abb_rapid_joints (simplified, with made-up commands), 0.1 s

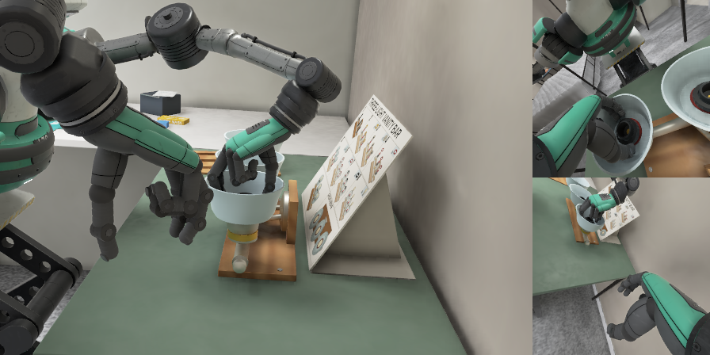R joints 114 100 -75 104 116 -84 -34, 425 -441 232, 1 -1 -100, 74 67 0, 62, tips 14 8 124, 23 85 125, 6 85 126, -10 40 66, -22 39 60. L joints 125 -6 -124 48 159 -103 -127, 500 -43 140, 0 1 -100, 99 15 0, 54, tips 16 -12 125, 23 -81 125, 6 -81 125, -10 -40 59, -22 -40 53. Torso joints 155. Base. Camera 533 -945 457, 0 95 -30, 100 2 6
T_ROB_R: MoveAbsJ [113.8,99.9,-74.7,103.6,115.6,-83.9,-34.4], v10, fine, tool0;
T_ROB_R: g_MoveTo 61.7;
T_ROB_R: Set_thumb [14.4,8.4,124.4];
T_ROB_R: Set_index [23.4,84.8,125.4];
T_ROB_R: Set_middle [6.0,85.2,125.8];
T_ROB_R: Set_ring [-10.1,40.5,65.8];
T_ROB_R: Set_little [-21.6,39.1,59.7];
T_ROB_L: MoveAbsJ [124.9,-6.0,-123.7,47.7,158.8,-103.5,-126.5], v10, fine, tool0;
T_ROB_L: g_MoveTo 54.0;
T_ROB_L: Set_thumb [15.8,-11.7,124.5];
T_ROB_L: Set_index [23.4,-81.0,125.4];
T_ROB_L: Set_middle [6.1,-80.5,125.1];
T_ROB_L: Set_ring [-9.6,-39.9,59.5];
T_ROB_L: Set_little [-21.7,-39.7,53.5];
Set_torso [154.6];
Set_base [0.0,0.0,0.0];

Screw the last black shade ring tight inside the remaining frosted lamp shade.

T_ROB_R: MoveAbsJ [113.5,100.1,-74.9,103.8,115.6,-83.6,-34.5], v50, fine, tool0;
T_ROB_R: g_MoveTo 61.8;
T_ROB_R: Set_thumb [14.5,8.5,124.4];
T_ROB_R: Set_index [23.4,85.0,125.3];
T_ROB_R: Set_middle [6.0,85.4,125.8];
T_ROB_R: Set_ring [-10.2,40.8,65.2];
T_ROB_R: Set_little [-20.6,39.4,59.9];
T_ROB_L: MoveAbsJ [122.6,8.8,-112.3,63.7,152.5,-86.0,-98.1], v800, fine, tool0;
T_ROB_L: g_MoveTo 53.8;
T_ROB_L: Set_thumb [15.4,-12.1,124.5];
T_ROB_L: Set_index [23.4,-80.6,125.4];
T_ROB_L: Set_middle [6.1,-80.8,125.1];
T_ROB_L: Set_ring [-9.7,-40.1,62.3];
T_ROB_L: Set_little [-20.7,-38.6,58.4];
Set_torso [156.4];
Set_base [-0.1,0.0,0.0];
